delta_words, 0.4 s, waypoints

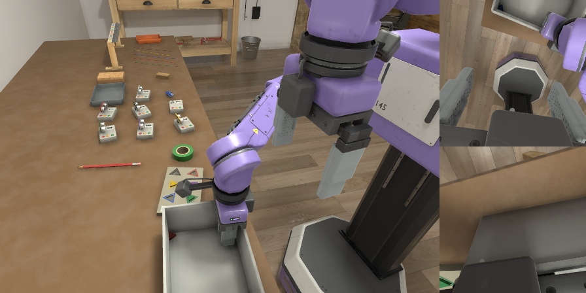R 26 500 341, -2 100 -3, 18 -2 -98, 24. L 114 221 263, 0 100 0, -35 0 94, 94. Camera 520, 1 61 79, 100 -2 0

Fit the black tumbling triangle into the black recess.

R right 0 tipaway 0 close 17 L right 0
